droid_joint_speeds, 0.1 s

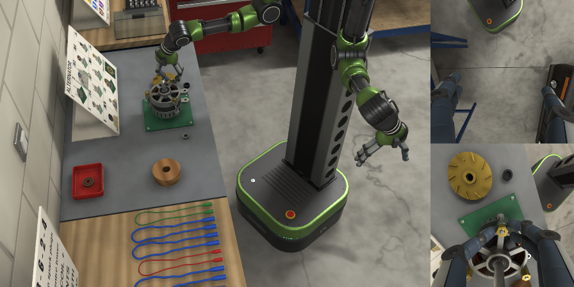R joints 22 -10 101 -18 -59 -148, 406 -382 135, -4 5 -100, -65 76 7, 22, tips 0 -20 145, 12 19 147, -12 19 146. L joints 51 -14 124 -42 -106 -101, 198 481 256, 0 0 -100, -81 59 0, 126, tips 0 75 145, 12 -74 147, -12 -74 147. Torso joints 831. Base. Camera 1175 893 1439, -40 -52 -76, -77 63 -3

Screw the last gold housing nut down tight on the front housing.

[0.03, 0.01, 0.00, 0.18, 0.02, -0.30, 0.90, 0.000, 0.010, 0.000, 0.000, -0.011, 0.000, 0.000, -0.010, 0.000, 0.00, 0.01, -0.01, 0.00, 0.00, 0.00, 0.00, 0.000, 0.000, 0.000, 0.000, 0.000, 0.000, 0.000, 0.000, 0.000, 0.000, 0.000, 0.000, 0.00]
